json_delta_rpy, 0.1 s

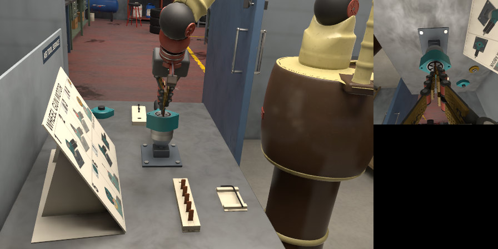R 518 242 192, 15 -48 -87, 96 27 2, 2. Base. Camera 364 1201 527, 8 -92 -39, -99 -12 8

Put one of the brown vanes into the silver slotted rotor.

{"arm": {"position": {"x": 0.0, "y": 0.0, "z": -2.7}, "grip": 0.00}}
